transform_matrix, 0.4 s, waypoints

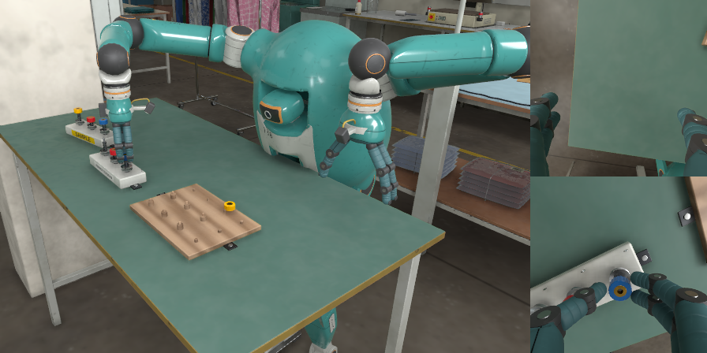R 505 -208 77, 0 0 -100, 51 86 0, 26, tips 0 -22 145, 12 21 146, -12 21 147. L 352 361 139, 0 0 -100, 0 -100 0, 126, tips 0 75 145, 12 -74 147, -12 -74 147. Camera 1068 763 531, -67 -60 -43, -67 74 2
right matrix: -0.859 0.511 0.001 0.505 0.511 0.859 0.004 -0.208 0.001 0.004 -1.000 0.077; gripper: 0.026; thumb: 0.000 -0.022 0.145; index: 0.012 0.021 0.146; middle: -0.012 0.021 0.147
left matrix: 1.000 0.000 0.000 0.352 0.000 -1.000 0.000 0.361 0.000 0.000 -1.000 0.139; gripper: 0.126; thumb: 0.000 0.075 0.145; index: 0.012 -0.074 0.147; middle: -0.012 -0.074 0.147

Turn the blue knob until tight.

right matrix: -0.933 -0.359 -0.002 0.507 -0.359 0.933 0.004 -0.208 0.000 0.005 -1.000 0.077; gripper: 0.025; thumb: 0.000 -0.021 0.145
